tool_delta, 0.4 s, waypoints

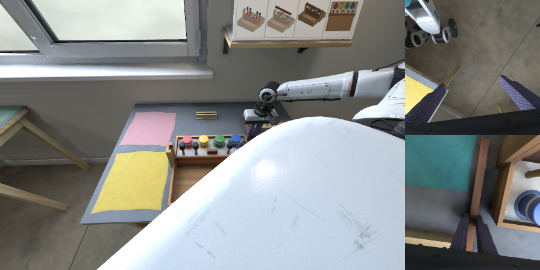R 244 534 431, 0 100 0, -100 0 -3, 17. L -457 292 -124, 0 100 0, -74 0 -67, 128. Base. Head -42 50. Camera 553, 0 77 64, 100 0 0

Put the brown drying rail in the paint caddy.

R505500343499500506483 L500500500 B500500500
